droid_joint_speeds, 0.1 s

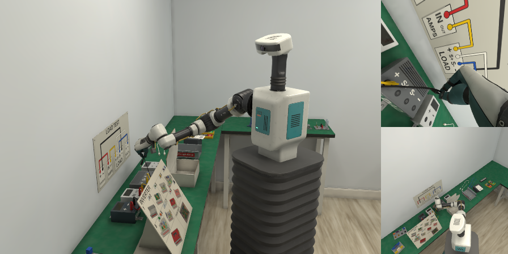R joints -12 60 99 10 -79 42, 343 -633 193, -33 -44 -84, 80 -61 0, 0, tips 14 41 126, 16 54 126, 6 45 65, -10 42 58, -22 41 53. Torso joints 451. Base. Camera 1105 1036 920, -52 -80 -30, -84 54 -1

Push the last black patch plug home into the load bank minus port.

[0.06, 0.07, 0.47, 0.05, -0.50, 0.03, 1.00, 0.000, 0.000, 0.000, 0.000, 0.000, 0.000, 0.000, 0.000, 0.000, 0.000, 0.000, 0.000, 0.000, 0.000, 0.000, 0.000, 0.000, 0.000, 0.00]
